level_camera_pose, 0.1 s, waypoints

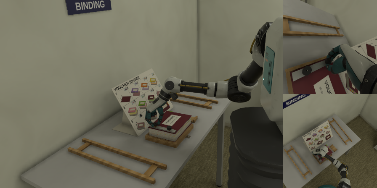R 21 599 1120, 1 100 0, -99 1 -15, 17, tips 13 32 124, 24 65 125, 6 63 125, -10 41 57, -21 42 51. Base. Camera 696, -3 36 93, 100 9 0
R505650530501600500401501485017t500500500i500500500m500500500r500500500l500500500 B500500500

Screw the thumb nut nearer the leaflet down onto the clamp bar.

R505650530500600500403500523002t503515495i499492498m501493497r499501499 B500501500
